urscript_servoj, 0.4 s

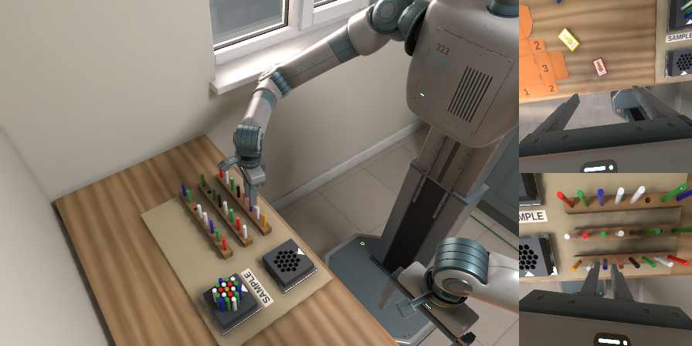R joints 31 42 -43 107 51 -99 56, 522 -297 102, 0 0 -100, -20 -98 0, 26. L joints 76 55 -83 117 -99 90 -119, 529 294 272, 0 0 -100, 0 -100 0, 128. Torso joints 945. Base. Camera 944 355 1049, -39 -56 -73, -82 58 -1
servoj([0.5324, 0.7399, -0.7531, 1.8759, 0.8960, -1.7362, 0.9726]) # right
rq_move(203) # right
servoj([1.3281, 0.9649, -1.4460, 2.0388, -1.7285, 1.5639, -2.0755]) # left
rq_move(0) # left
set_torso([0.945])
set_base([0.000, 0.000, 0.0000])

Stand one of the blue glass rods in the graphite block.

rq_move(255) # right
set_base([0.000, 0.000, 0.0003])
